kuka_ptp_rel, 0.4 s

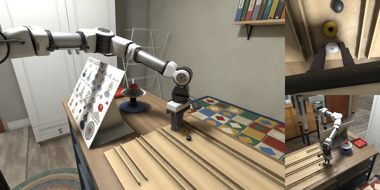R joints -16 93 110 79 83 71 -159, 788 -218 20, 0 -1 -100, -99 -13 1, 34. Torso joints 688. Base. Camera 345 -548 377, 56 74 -38, 80 -60 3

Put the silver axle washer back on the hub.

PTP_REL {A1 -0.16, A2 0.51, A3 -0.33, A4 0.31, A5 -0.34, A6 0.39, A7 -0.04}
GRIP(0.7)
